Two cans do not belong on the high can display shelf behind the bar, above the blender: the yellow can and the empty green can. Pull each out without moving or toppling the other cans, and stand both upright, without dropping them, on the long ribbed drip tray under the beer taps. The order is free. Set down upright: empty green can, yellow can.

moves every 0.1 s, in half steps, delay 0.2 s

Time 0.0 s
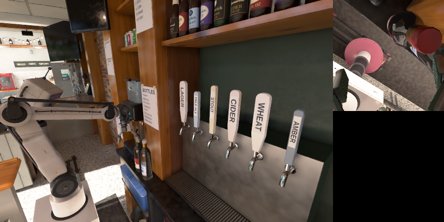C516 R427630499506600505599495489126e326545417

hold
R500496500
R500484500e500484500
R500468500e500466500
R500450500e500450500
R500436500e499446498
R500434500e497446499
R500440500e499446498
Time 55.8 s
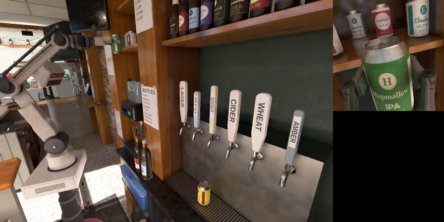C516 R415460547593500537537500407063e258523487

R524566447499520503500
R529586437501526502500
R535602426501530502500
R536612419500532500500
R537612414498532501500
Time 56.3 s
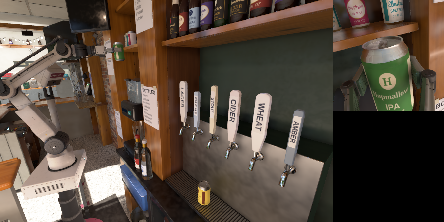C516 R420474536597500523523500403063e252526486

R539612413498532501500
R539612413501530502500
R539612413501528502500
R540612411501528502500
R540610411499526503500
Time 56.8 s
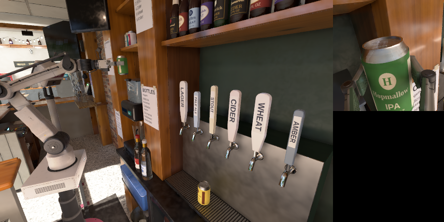C516 R428497519600500501501500400063e246528489

R540610411501524502500
R540610411501522502500
R542608410501522502500
R542608412499520503500
R544608411499518503500
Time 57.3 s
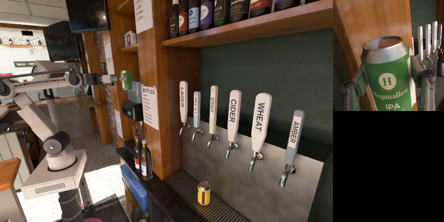C516 R437520501599500483483500401063e249526495

R544608411501516502500
R547606412501516502500
R549606413501514502500
R549606413501512502500
R549606413501510502500
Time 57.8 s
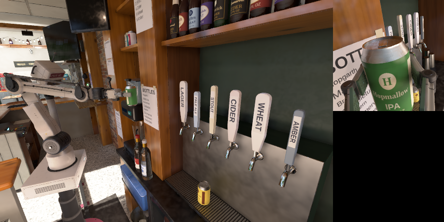C516 R446542483596500471471500404063e261521502

R552606415
R555606418501506502500
R559606421
R562608424501500502500
R565608426
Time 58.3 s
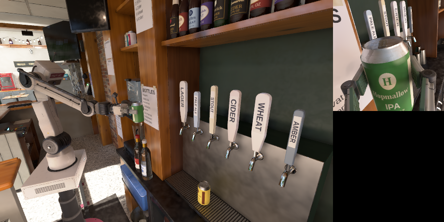C516 R457564465594499465465500406063e285516503

R569608429501494502500
R566598439501492502500
R560584450501492502500
R553572461500492500500
R554572468500490500500
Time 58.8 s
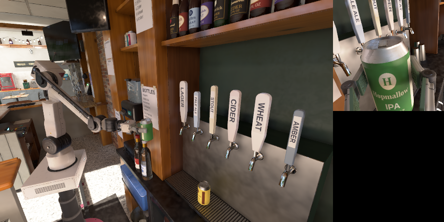C516 R471587450595500467467500405063e315517497

R567584469500486500500
R581598470501480502500
R591606474501476502500
R595610484501474502500
R595608494501472502500
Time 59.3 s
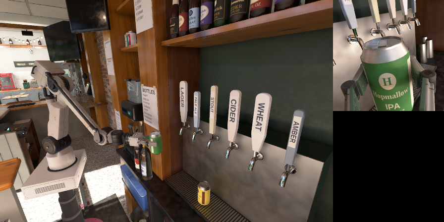C516 R484603443597499476476500403063e338524487

R595610505501470502500
R594608514501470502500
R592610521501472502500
R590612526501474502500
R587614528499476503500
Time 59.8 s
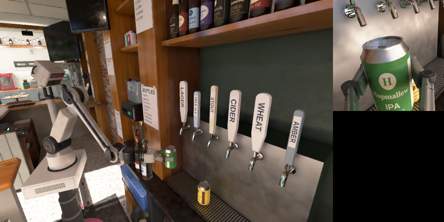C516 R504626442600500496496500400063e364541475

R582618528498478501500
R574618524500482500500
R564614520500488500500
R552606516501492502500
R536594509
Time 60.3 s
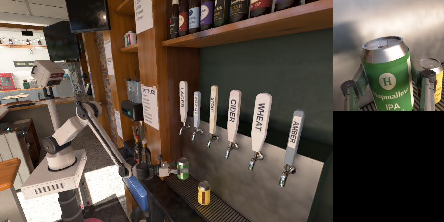C516 R522650447599500512512500401063e383564469

R524580506
R512564502
R504546500
R502532499
R500520500
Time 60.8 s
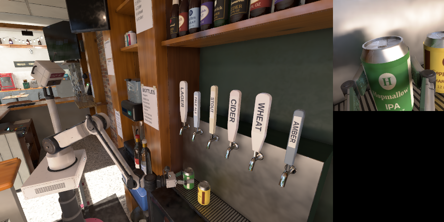C516 R530669449599500516516500401063e393581467

hold
R500504500
hold
hold
R500502500500500500523
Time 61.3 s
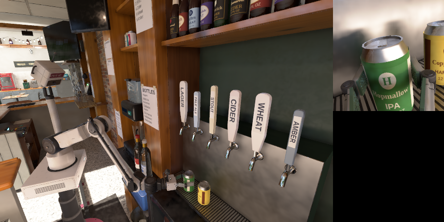C516 R530673449599500516516500401063e394585467

hold
hold
R500498500
hold
hold
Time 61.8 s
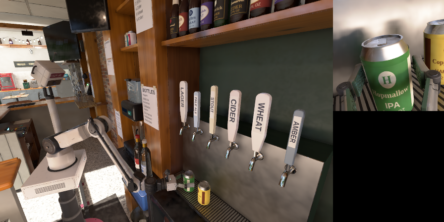C516 R530673449599500516516500401086e394585467

R496496500
R486490497
R470480495
R447464491
R426450488
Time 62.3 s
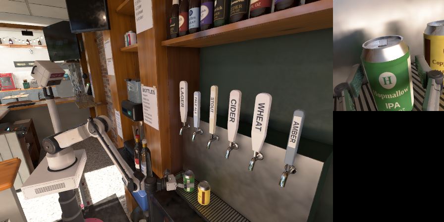C516 R529673449599500516516500401087e394584466

R409440487
R402436485
R406438486
R418444488
R438458490
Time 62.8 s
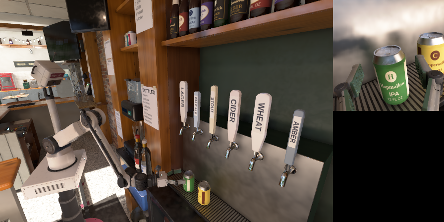C516 R514663447599500515515500401086e386571465

R458472493
hold
R491494499
hold
hold
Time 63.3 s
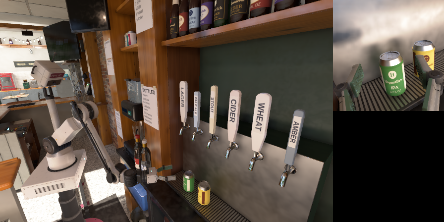C516 R502654445599500516516500401086e379561464

hold
hold
hold
hold
hold
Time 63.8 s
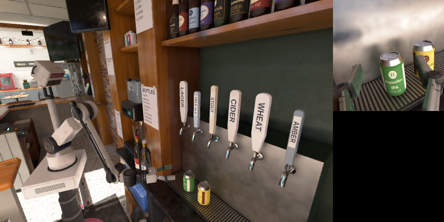C516 R502654445599500516516500401086e378560464

hold
hold
hold
hold
hold
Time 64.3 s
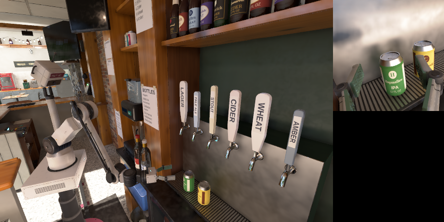C516 R502654445599500516516500401086e378560464

hold
hold
hold
hold
hold
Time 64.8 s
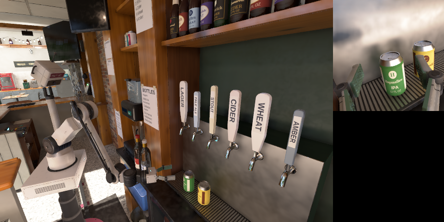C516 R502654445599500516516500401086e378560464

done
